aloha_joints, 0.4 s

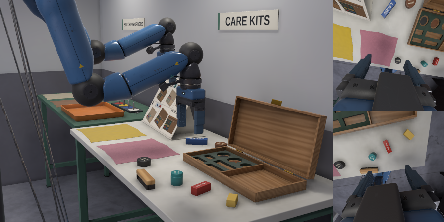R joints 12 9 104 0 -114 -12, 472 -303 227, 0 0 -100, 0 -100 0, 92. L joints -8 36 78 0 -114 8, 624 138 311, 0 0 -100, 0 -100 0, 94. Torso joints 845. Base. Camera -153 -1334 525, 46 87 -20, 88 -47 0
[-0.143, 0.632, 1.361, 0.000, -1.994, 0.143, 1.00, 0.217, 0.165, 1.817, -0.001, -1.982, -0.217, 0.97, 0.845, 0.000, 0.000, 0.000]

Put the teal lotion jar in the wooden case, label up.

[-0.143, 0.632, 1.361, 0.000, -1.994, 0.143, 1.00, 0.109, 0.118, 1.704, 0.000, -1.823, -0.109, 0.68, 0.845, 0.000, 0.000, 0.000]
